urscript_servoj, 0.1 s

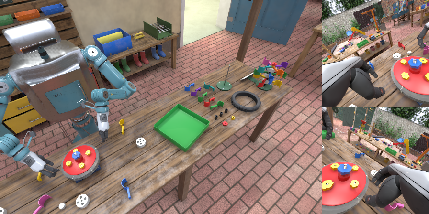R joints 37 46 -24 119 50 -75 38, 513 -213 139, -3 30 -95, 99 14 1, 40, tips 15 19 124, 24 74 125, 6 74 125. L joints 53 21 -40 116 34 -92 53, 518 51 174, -4 -30 -95, -99 14 0, 20, tips 15 -22 125, 15 -71 126, 6 -43 74. Torso joints 240. Base. Camera 1154 19 946, -58 38 -72, 59 81 -4
servoj([0.6448, 0.8024, -0.4129, 2.0725, 0.8790, -1.3122, 0.6607]) # right
rq_move(149) # right
set_thumb([0.015, 0.019, 0.124]) # right
set_index([0.024, 0.074, 0.125]) # right
set_middle([0.006, 0.074, 0.125]) # right
servoj([0.9238, 0.3659, -0.7001, 2.0242, 0.5858, -1.6002, 0.9194]) # left
rq_move(202) # left
set_thumb([0.015, -0.022, 0.125]) # left
set_index([0.015, -0.071, 0.126]) # left
set_middle([0.006, -0.043, 0.074]) # left
set_torso([0.240])
set_base([0.000, 0.000, 0.0000])

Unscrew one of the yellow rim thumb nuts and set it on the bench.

servoj([0.6412, 0.8059, -0.4028, 2.0901, 0.8909, -1.3294, 0.6908]) # right
rq_move(148) # right
set_middle([0.006, 0.075, 0.125]) # right
servoj([0.9243, 0.3656, -0.7009, 2.0241, 0.5848, -1.6005, 0.9196]) # left
rq_move(201) # left
